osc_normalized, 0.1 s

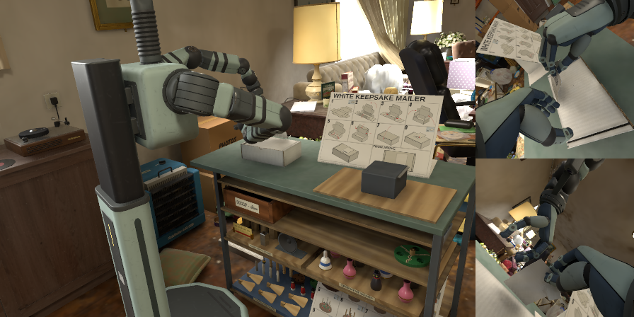R 602 114 889, 72 19 -66, 64 17 75, 0, tips 12 36 104, 17 44 105, 4 44 105, -10 39 101. L 612 200 872, -20 17 -97, -55 80 25, 41, tips 13 -13 104, 18 -66 105, 4 -66 105, -10 -67 102. Base. Camera -369 -1006 1283, 53 77 -35, 80 -59 -9

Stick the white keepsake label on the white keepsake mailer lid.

[0.000, 0.000, 0.000, 0.000, 0.000, 0.000, 1.00, 0.000, 0.000, 0.000, 0.000, 0.000, 0.000, 0.000, 0.000, 0.000, 0.000, 0.000, 0.000, 0.000, 0.000, 0.000, 0.000, 0.000, 0.000, -0.01, 0.000, 0.000, 0.000, 0.000, 0.000, 0.000, 0.000, 0.000, 0.000, 0.000, 0.000, 0.000, 0.000, 0.000, 0.000]
